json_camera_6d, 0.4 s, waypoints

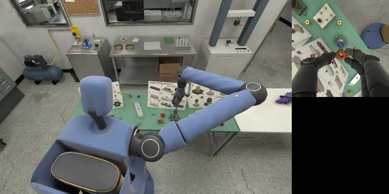R 292 48 1248, 3 67 74, -72 53 -45, 25, tips 0 -25 177, 15 23 178, -15 24 178. Base. Camera 2012, -3 -67 -74
{"arm": {"position": [0.292, 0.048, 1.248], "rotation": [0.692, 0.521, -0.500, -0.721, 0.530, -0.446], "gripper": 0.025, "thumb": [0.000, -0.025, 0.177], "index": [0.015, 0.023, 0.178], "middle": [-0.015, 0.024, 0.178]}, "base": [0.000, 0.000, 0.000]}

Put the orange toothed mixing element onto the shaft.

{"arm": {"position": [0.296, 0.083, 1.285], "rotation": [0.691, 0.524, -0.497, -0.722, 0.534, -0.440], "gripper": 0.010, "thumb": [0.000, -0.018, 0.175], "index": [0.015, 0.018, 0.177], "middle": [-0.015, 0.019, 0.176]}, "base": [0.000, 0.000, 0.000]}
